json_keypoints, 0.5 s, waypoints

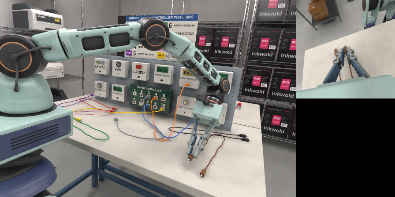R 330 -412 52, -71 6 -71, 8 100 0, 11. Base. Camera -257 -544 369, 85 46 -24, 49 -87 7
{"arm": {"points": [415.1, -419.0, 136.9, 329.2, -427.5, 52.2, 331.6, -396.7, 52.3]}, "base": [0.0, 0.0, 0.000]}

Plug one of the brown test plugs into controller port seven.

{"arm": {"points": [427.3, -297.9, 191.6, 351.5, -339.6, 107.8, 343.9, -321.1, 107.9]}, "base": [0.0, -0.1, 0.000]}
